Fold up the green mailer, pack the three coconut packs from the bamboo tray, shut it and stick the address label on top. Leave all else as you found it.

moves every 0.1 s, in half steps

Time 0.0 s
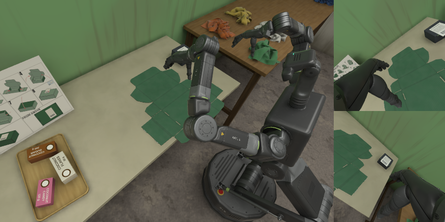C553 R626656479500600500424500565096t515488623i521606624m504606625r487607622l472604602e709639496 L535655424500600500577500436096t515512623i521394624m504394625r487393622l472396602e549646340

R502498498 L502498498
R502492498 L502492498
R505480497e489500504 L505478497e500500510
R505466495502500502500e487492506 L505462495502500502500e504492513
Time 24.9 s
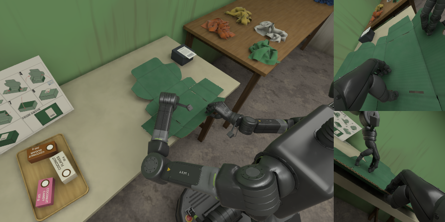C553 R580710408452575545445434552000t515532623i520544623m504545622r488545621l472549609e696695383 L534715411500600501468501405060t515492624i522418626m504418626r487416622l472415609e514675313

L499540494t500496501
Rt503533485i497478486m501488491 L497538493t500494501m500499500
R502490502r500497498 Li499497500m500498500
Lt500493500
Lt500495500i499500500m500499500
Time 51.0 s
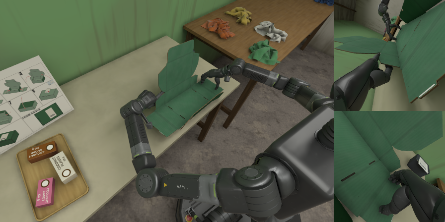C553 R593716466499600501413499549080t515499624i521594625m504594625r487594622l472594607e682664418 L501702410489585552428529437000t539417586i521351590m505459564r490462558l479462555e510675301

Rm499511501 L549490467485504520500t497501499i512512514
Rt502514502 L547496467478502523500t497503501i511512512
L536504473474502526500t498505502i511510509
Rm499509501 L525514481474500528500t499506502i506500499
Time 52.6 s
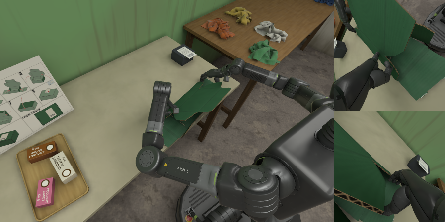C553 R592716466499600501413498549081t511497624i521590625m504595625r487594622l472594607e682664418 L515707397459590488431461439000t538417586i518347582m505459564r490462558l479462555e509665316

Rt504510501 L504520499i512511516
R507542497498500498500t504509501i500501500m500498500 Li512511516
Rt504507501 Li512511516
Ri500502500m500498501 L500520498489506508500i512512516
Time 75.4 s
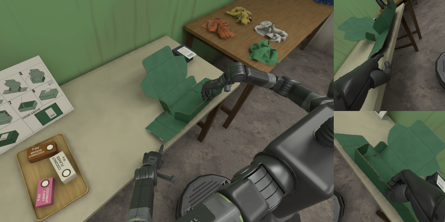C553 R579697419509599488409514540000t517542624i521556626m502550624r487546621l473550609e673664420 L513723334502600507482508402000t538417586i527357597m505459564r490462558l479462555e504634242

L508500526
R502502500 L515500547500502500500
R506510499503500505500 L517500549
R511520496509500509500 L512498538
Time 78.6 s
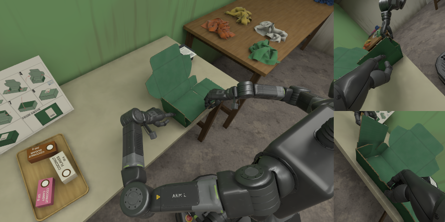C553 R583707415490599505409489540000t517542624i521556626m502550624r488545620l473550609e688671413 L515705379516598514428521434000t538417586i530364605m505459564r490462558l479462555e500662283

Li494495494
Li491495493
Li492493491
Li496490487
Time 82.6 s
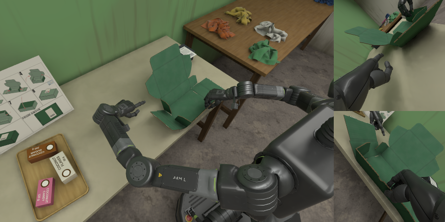C553 R583707415490599505409489540000t517542624i521556626m502550624r488545620l473550609e688671413 L479709397503596527440524424000t538417586i527356597m505459564r490462558l479462555e502661304

L563494578524490514500
L568494573527492512500e513528492
L565490562525496512500e511522494
L560484547522502513500e509518493
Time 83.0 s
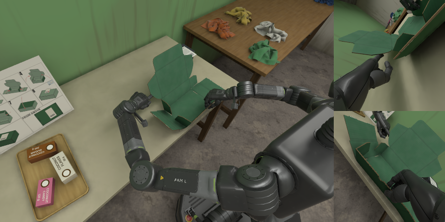C553 R583707415490599505409489540000t517542624i521556626m502550624r488545620l473550609e688671413 L493708412493590544440531426000t538417586i526356597m505459564r490462558l479462555e505667303

L551480522517510511500
L543478496511516510500i501500500
L531482484509518509500
L524486485507516509500
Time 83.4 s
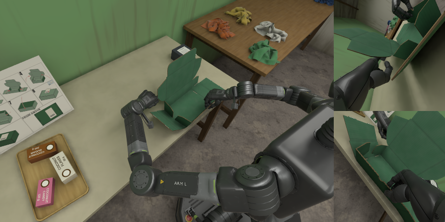C553 R583707415490599505409489540000t517542624i521556626m502550624r488545620l473550609e688671413 L501703412491585552430532436000t538417586i527356597m505459564r490462558l479462555e505669300

L498498500500504502500
L468512513493490493500i500501500
L448516496486488488500
L439510461480492487500i499500500
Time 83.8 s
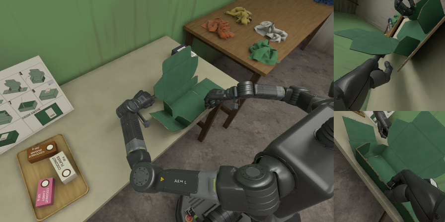C553 R583707415490599505409489540000t517542624i521556626m502550624r488545620l473550609e688671413 L494706410494589546435531431000t538417586i527358597m505459564r490462558l479462555e505668302

L437506434474496486500
L436504426472498486500i500499500
L441506422472500486500
L445510421474502486500e485470494
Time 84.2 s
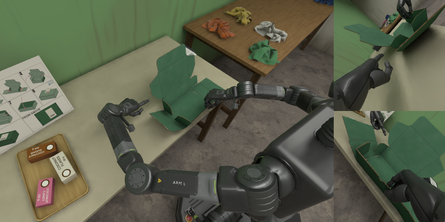C553 R583707415490599505409489540000t517542624i521556626m502550624r488545620l473550609e688671413 L481707393503596527438523425000t538417586i527356597m505459564r490462558l479462555e502663300

L462518413478506485500
L480524406482510483500
L515526411488512488500
L554520423495512495500
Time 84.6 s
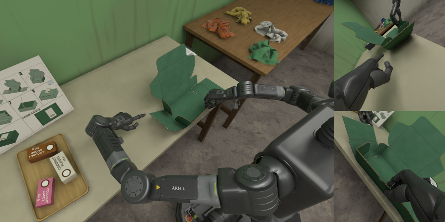C553 R583707415490599505409489540000t517542624i521556626m502550624r488545620l473550609e688671413 L480712374514598516435521427000t538417586i527356597m505459564r490462558l479462555e500661293

L579514445498512500500
L584508468500510500500e502502436
L580504504500508498500e502502472
L580502532498506498500
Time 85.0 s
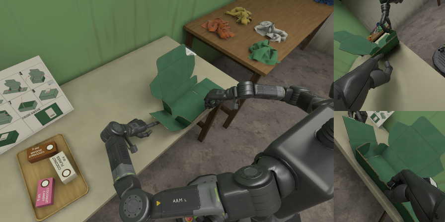C553 R583707415490599505409489540000t517542624i521556626m502550624r488545620l473550609e688671413 L498714369515598515430521431000t538417586i527356597m505459564r490462558l479462555e501662278

L572490545498506500500
L556474545500506500500
L546464541500506500500
L543458537500504498500i500498497
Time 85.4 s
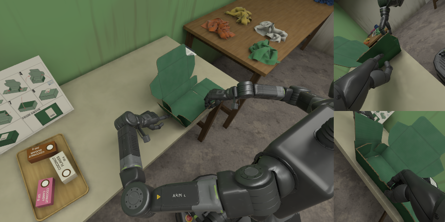C553 R583707415490599505409489540000t517542624i521556626m502550624r488545620l473550609e688671413 L510709378516598513427521434000t538417586i527357598m505459564r490462558l479462555e501664284

L529468525500504500500i500496494
L512486512500502500500i500496493
hold
Li500499499
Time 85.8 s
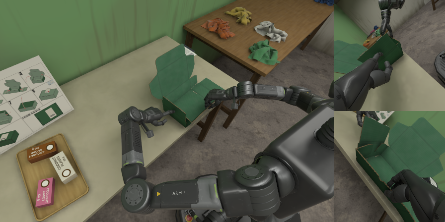C553 R583707415490599505409489540000t517542624i521556626m502550624r488545620l473550609e688671413 L513706380516598513427521435000t538417586i527354592m505459564r490462558l479462555e501663286

Li500502504
Li500504507
Lt500524523i496542529m500501524r500503523l501504517
Lt481565538i493577528m499468558r498474558l499490544
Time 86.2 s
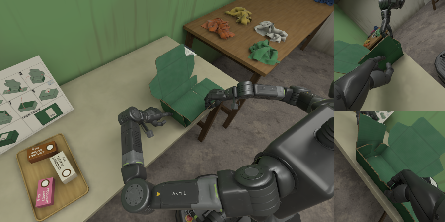C553 R583707415490599505409489540000t517542624i521556626m502550624r488545620l473550609e688671413 L513706380516598513427521435000t539429601i524381617m505463580r490466574l480467566e501663286

Lt483569533i494568517m499451555r496448558l494461552
Lt485557514i498522503m499451529r498442533l492439531
Lt489536502i500479501m499462506r500461507l496452506
Lt492526498i501471500m500477501r501480501l499475494
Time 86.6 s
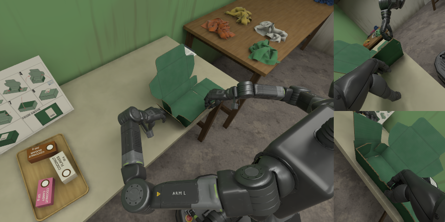C553 R583707415490599505409489540000t517542624i521556626m502550624r488545620l473550609e688671413 L513706380516598513427521435080t518501626i520410627m504403626r488404622l472407608e501663286

Li501480499m500481499r500489500l501489495
Lm500483497r500492499
Li500496499m500487497r500495499
Li500496499l499494497
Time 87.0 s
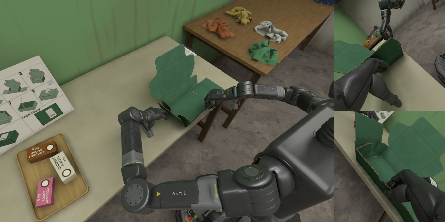C553 R583707415490599505409489540000t517542624i521556626m502550624r488545620l473550609e688671413 L513706380516598513427521435096t515512623i521397625m504384623r488394622l473402605e501663286

Lm500499500
Ll499495497
R502518502 L504496503502500498500t500497501i500508501m500512502r500504500l500505502
R495518507 L515486506507500493500t500491501i500512501m500519502r500510500l500510505
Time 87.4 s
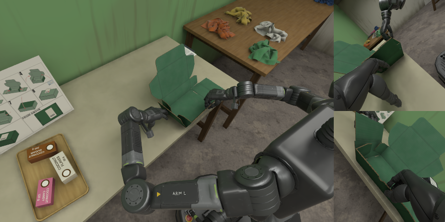C553 R582707415490599505409489540000t517542624i521556626m502550624r488545620l473550609e688671413 L513705381517597515427523435096t515510624i521400625m504391625r488397622l473403606e501663286

R490518511 L527476512510502487500t500489501i500512500m500518501r500512500l500511505
R488518514 L530474515512502486500t500488500i500511500m500513500r500512500l500505502
R488520514 L528476514515502484500t500488500i500506500m500512500r500512500l500504501
R492522511 L522476513517502480500t500494500i500506500m500511500r500505500l500504500e505510495
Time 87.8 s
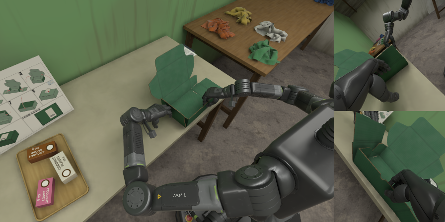C553 R580706418490599504409489540000t517543624i521556626m502550624r488546621l473550609e685671413 L520700383528593524430537439068t515495624i521412625m504411625r488413622l473412609e502665285

R497522506 L517474511517502478500t500495500i500504500m500505500r500504500
L514476514517500478500i500502500m500499500r500502500
R497522504 L515480518515500482500t500487500i500506500m500502500
L520484525508500489500t501478497i500512499m500505499
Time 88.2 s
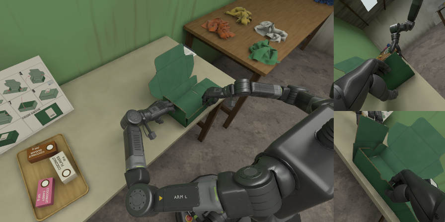C553 R580706418491599504409490540000t517543624i521556626m502550624r488546621l473550609e684671414 L524694387541584535436554445053t515485624i521419625m504416625r488415622l473414609e504669285

L524486532505500493500t500501500i500499500m500501500
L527490534505500495500
L527492534505500495500
L527498534505500495500i500498500m500497501
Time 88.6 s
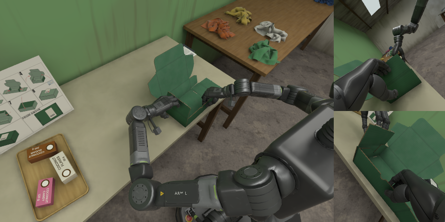C553 R580706418491599504409490540000t517543624i521556626m502550624r488546621l473550609e684671414 L530692393544581538438558447058t515489624i521416625m504417625r488415622l473414609e505671290

L528508532503500494500
L526518530503500496500t500501500
L522524528m500497500
L515532520
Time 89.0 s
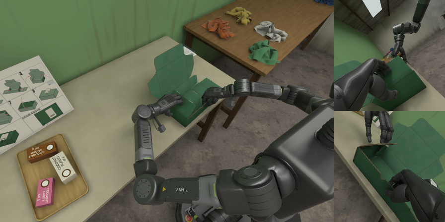C553 R580706418491599504409490540000t517543624i521556626m502550624r488546621l473550609e684671414 L536695399546579539440561448059t515490625i521416625m504417625r488415622l473414609e508675295

L510538514m500496501
L503540507e507508505
L498538502498500500500
L498536500
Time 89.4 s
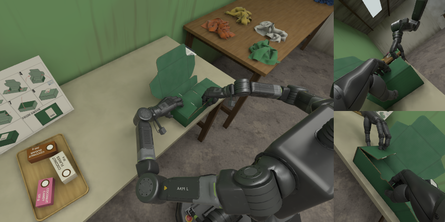C553 R580706418490599504409489540000t517543624i521556626m502550624r488546621l473550609e684671414 L536701400547579540440562449063t515490625i521415625m504410625r488415622l473414609e510677296

L500538502m500504500
L502542502m500507500
R499522504 L504544503i500505501m499510501
L503542505m499513501
